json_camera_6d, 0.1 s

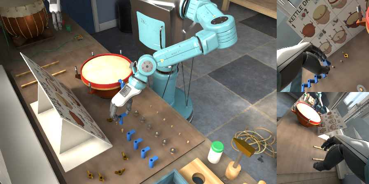R -409 -355 1271, 1 74 67, 12 66 -74, 60, tips 15 9 124, 21 84 125, 4 84 125. L -61 86 936, 0 75 66, 79 -41 46, 28, tips 15 -26 124, 24 -69 125, 6 -69 125. Base. Camera 790, -1 -75 -67
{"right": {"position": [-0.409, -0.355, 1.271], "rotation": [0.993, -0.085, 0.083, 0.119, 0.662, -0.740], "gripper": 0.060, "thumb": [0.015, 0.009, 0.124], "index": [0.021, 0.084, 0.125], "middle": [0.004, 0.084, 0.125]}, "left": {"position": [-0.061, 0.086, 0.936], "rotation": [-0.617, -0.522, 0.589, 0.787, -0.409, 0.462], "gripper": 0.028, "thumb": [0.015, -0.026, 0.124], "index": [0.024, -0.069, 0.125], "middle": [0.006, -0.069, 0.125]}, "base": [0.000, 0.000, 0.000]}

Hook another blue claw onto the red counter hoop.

{"right": {"position": [-0.409, -0.355, 1.271], "rotation": [0.993, -0.086, 0.083, 0.119, 0.662, -0.740], "gripper": 0.060, "thumb": [0.015, 0.009, 0.124], "index": [0.021, 0.083, 0.125], "middle": [0.004, 0.085, 0.125]}, "left": {"position": [-0.086, 0.035, 0.921], "rotation": [-0.707, -0.465, 0.533, 0.707, -0.471, 0.527], "gripper": 0.013, "thumb": [0.016, -0.032, 0.123], "index": [0.023, -0.066, 0.125], "middle": [0.006, -0.067, 0.125]}, "base": [0.000, 0.000, 0.000]}
